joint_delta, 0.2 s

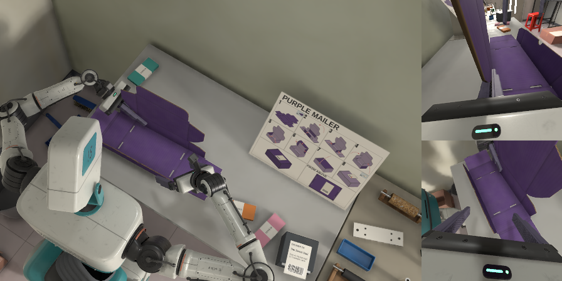R joints 122 76 -111 136 114 -56 0, 350 -139 116, 17 59 -79, 84 -50 -19, 126. L joints 51 47 -52 90 -59 64 -67, 492 83 38, 1 -89 -45, -100 -1 1, 2. Torso joints 217. Base. Camera -180 -405 1686, 40 13 -91, 49 -87 9

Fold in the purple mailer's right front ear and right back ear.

R448633490497523520252500 L498500499500497497499498 B500500500
